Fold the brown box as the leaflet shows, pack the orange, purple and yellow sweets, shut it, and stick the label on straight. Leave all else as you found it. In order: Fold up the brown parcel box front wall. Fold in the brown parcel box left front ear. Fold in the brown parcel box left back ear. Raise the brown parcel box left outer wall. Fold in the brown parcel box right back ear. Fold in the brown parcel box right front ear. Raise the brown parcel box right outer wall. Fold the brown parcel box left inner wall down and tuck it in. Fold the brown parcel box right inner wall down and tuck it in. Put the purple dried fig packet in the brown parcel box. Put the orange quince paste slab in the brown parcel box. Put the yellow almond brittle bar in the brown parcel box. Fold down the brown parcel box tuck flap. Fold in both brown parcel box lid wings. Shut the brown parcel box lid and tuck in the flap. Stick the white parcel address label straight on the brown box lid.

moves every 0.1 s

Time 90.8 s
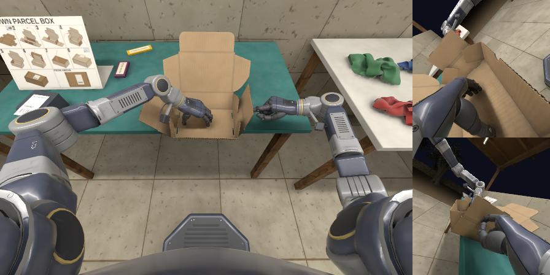C558 R551633356439579504423440523000t533578595i529611621m505540564r490538559l478537555e597609277 L488643359501599511400501502085t515505624i521404625m504404625r488402622l472403606e406580306 E500558

R479504508511499506500
R478504506508500504500i500501500
R479504503i500500501
R485503501
R493502500i500498501
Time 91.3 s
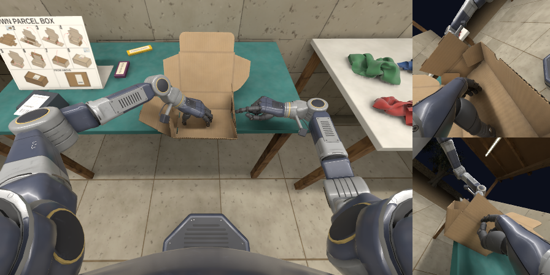C558 R541634359434574513427433515000t533578595i529612621m505540564r490538559l478537555e591613277 L489643359501599511400501502085t515505624i521404625m504404625r488402622l472403606e406580306 E500558

R504501500i500500499
R515499499
R526495498500500499500i500499500
R533491497500501498500e515490498
R536486496499503496500i500498501
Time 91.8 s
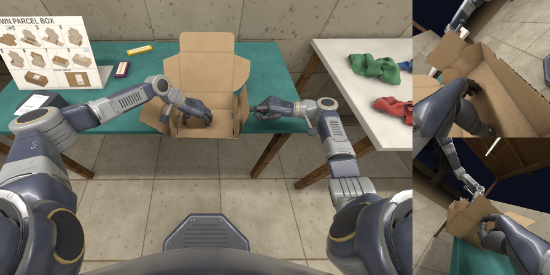C558 R549633359435575514427433515000t533578595i529610621m505540564r490538559l478537555e595611276 L489643359501599511400501502085t515505624i521404625m504404625r488402622l472403606e406580306 E500558

R536481495498504494500
R530479495498505493500i500501500
R522480496497506493500i500501500
R512481499495508492500
R502480503492511492500
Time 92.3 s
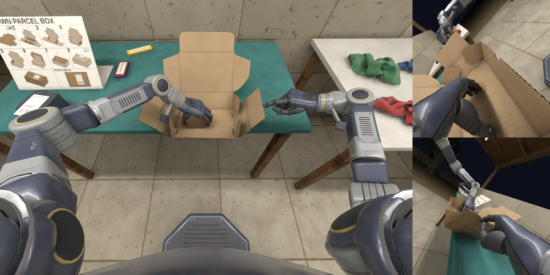C558 R565623356445582516422443525000t533578595i529610622m505540564r490538559l478537555e602607271 L489643359501599511400501502085t515505624i521404625m504404625r488402622l472403606e406580306 E500558

R495479505491513492500e511491494
R492480505492513492500
R491482505492512492500
R491482506491512493500
R490482506491513493500
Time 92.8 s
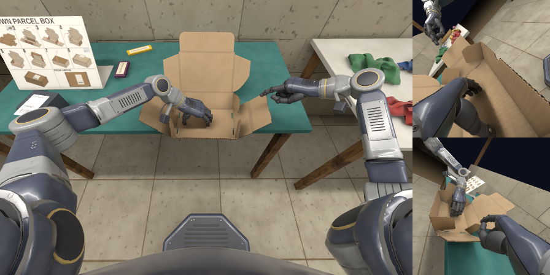C558 R563612359463592512424463553000t533578595i529609622m505540564r490538559l478537555e607601271 L489643359501599511400501502085t515505624i521404625m504404625r488402622l472403606e406580306 E500558

R490482505492513493500
R491483505493511494500
R493487504494509495500
R495492503496506496500
R498496502498503498500
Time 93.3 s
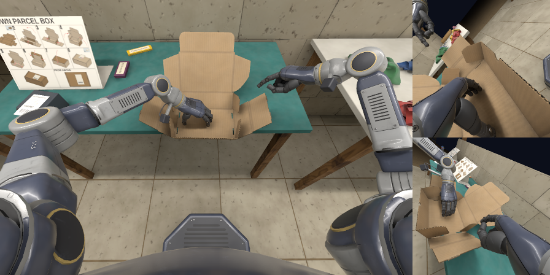C558 R559605361475597506432478570000t533578595i529609622m505540564r490538559l478537555e611593275 L489643359501599511400501502085t515505624i521404625m504404625r488402622l472403606e406580306 E500558

Re503495500
R500500500
hold
hold
Rt500498503i500502499m500500501
Rt500481519i498507496m500502514r500499505l500500501
